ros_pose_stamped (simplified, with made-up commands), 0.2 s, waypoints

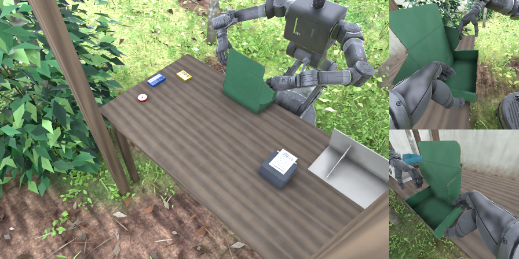R 573 -165 954, -16 61 -77, 93 35 9, 68, tips 15 5 124, 22 88 125, 4 88 125, -12 89 122, -28 91 109. L 574 128 934, -31 -31 -90, -54 84 -10, 69, tips 15 -6 124, 21 -90 125, 4 -90 125, -12 -90 122, -27 -92 108. Base. Camera 1620 612 1898, -44 -46 -77, -72 70 -1
right_pose: {position: {x: 0.5732, y: -0.1653, z: 0.9537}, orientation: {x: -0.524, y: -0.783, z: -0.225, w: 0.250}}
right_gripper: {position: 0.0680}
right_thumb: {thumb_x: 0.0147, thumb_y: 0.0053, thumb_z: 0.1242}
right_index: {index_x: 0.0215, index_y: 0.0883, index_z: 0.1254}
right_middle: {middle_x: 0.0042, middle_y: 0.0884, middle_z: 0.1253}
right_ring: {ring_x: -0.0123, ring_y: 0.0892, ring_z: 0.1216}
right_little: {little_x: -0.0276, little_y: 0.0909, little_z: 0.1086}
left_pose: {position: {x: 0.5740, y: 0.1283, z: 0.9342}, orientation: {x: 0.264, y: -0.938, z: 0.110, w: 0.196}}
left_gripper: {position: 0.0690}
left_thumb: {thumb_x: 0.0154, thumb_y: -0.0061, thumb_z: 0.1241}
left_index: {index_x: 0.0208, index_y: -0.0901, index_z: 0.1254}
left_middle: {middle_x: 0.0037, middle_y: -0.0901, middle_z: 0.1251}
left_ring: {ring_x: -0.0124, ring_y: -0.0905, ring_z: 0.1217}
left_little: {little_x: -0.0274, little_y: -0.0916, little_z: 0.1083}
base: {forward: 0.0000, left: 0.0000, turn_left: 0.000}

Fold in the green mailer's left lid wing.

right_pose: {position: {x: 0.5481, y: -0.1417, z: 0.9489}, orientation: {x: -0.470, y: -0.847, z: -0.155, w: 0.193}}
right_gripper: {position: 0.0726}
right_thumb: {thumb_x: 0.0147, thumb_y: 0.0029, thumb_z: 0.1242}
right_index: {index_x: 0.0205, index_y: 0.0906, index_z: 0.1253}
right_middle: {middle_x: 0.0042, middle_y: 0.0908, middle_z: 0.1252}
right_ring: {ring_x: -0.0123, ring_y: 0.0904, ring_z: 0.1216}
right_little: {little_x: -0.0274, little_y: 0.0917, little_z: 0.1082}
left_pose: {position: {x: 0.5823, y: 0.1593, z: 0.9400}, orientation: {x: 0.359, y: -0.885, z: 0.168, w: 0.244}}
left_gripper: {position: 0.0606}
left_thumb: {thumb_x: 0.0154, thumb_y: -0.0111, thumb_z: 0.1240}
left_index: {index_x: 0.0209, index_y: -0.0880, index_z: 0.1254}
left_middle: {middle_x: 0.0037, middle_y: -0.0886, middle_z: 0.1251}
left_ring: {ring_x: -0.0124, ring_y: -0.0881, ring_z: 0.1217}
left_little: {little_x: -0.0274, little_y: -0.0898, little_z: 0.1091}
